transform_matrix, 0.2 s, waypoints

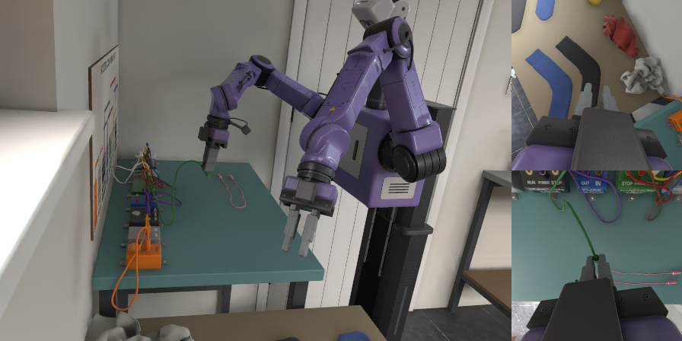R 507 -120 957, 15 1 -99, 12 -99 1, 10. L 466 445 993, 34 42 -84, 77 -64 -1, 20. Base. Camera 777 1058 1349, -32 -90 -31, -95 30 11
right matrix: 0.981 0.124 0.152 0.507 0.124 -0.992 0.012 -0.120 0.152 0.007 -0.988 0.957; gripper: 0.010
left matrix: 0.539 0.769 0.344 0.466 0.643 -0.639 0.422 0.445 0.545 -0.006 -0.839 0.993; gripper: 0.020
base: 0.000 0.000 0.000

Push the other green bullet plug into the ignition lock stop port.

right matrix: 0.895 0.035 0.444 0.579 0.031 -0.999 0.015 -0.080 0.445 0.000 -0.896 0.959; gripper: 0.000
left matrix: 0.539 0.769 0.344 0.466 0.643 -0.639 0.422 0.445 0.544 -0.006 -0.839 0.993
